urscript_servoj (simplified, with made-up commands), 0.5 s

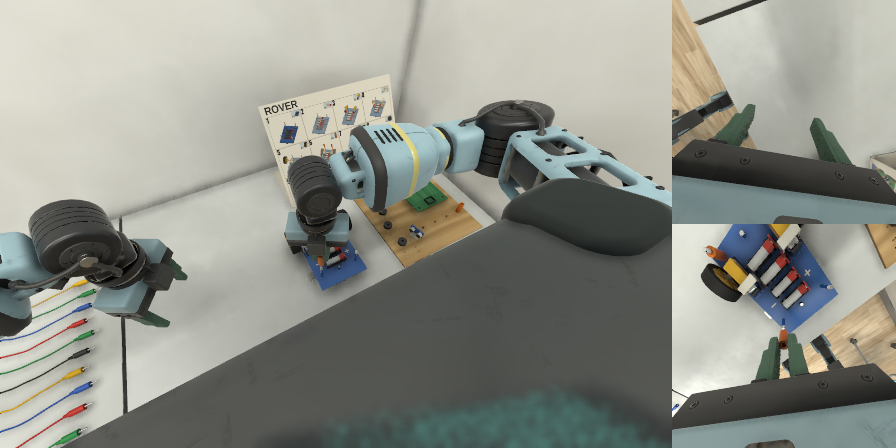R joints 96 37 -93 117 75 -85 -69, 395 -128 891, 0 1 -100, -49 -87 0, 12. L joints 102 40 -96 113 -99 82 135, 432 163 911, 1 0 -100, 88 -47 1, 78. Torso joints 463. Base. Camera 143 -34 1371, 52 -27 -81, -46 -89 0
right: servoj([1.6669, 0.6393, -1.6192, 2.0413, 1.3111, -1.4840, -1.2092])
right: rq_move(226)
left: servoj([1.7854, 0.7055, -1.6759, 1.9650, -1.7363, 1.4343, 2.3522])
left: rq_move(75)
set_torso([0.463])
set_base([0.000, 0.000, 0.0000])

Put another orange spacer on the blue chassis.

right: servoj([1.6586, 0.6400, -1.6236, 2.0393, 1.3007, -1.4775, -1.2074])
right: rq_move(254)
set_base([0.000, 0.000, 0.0004])
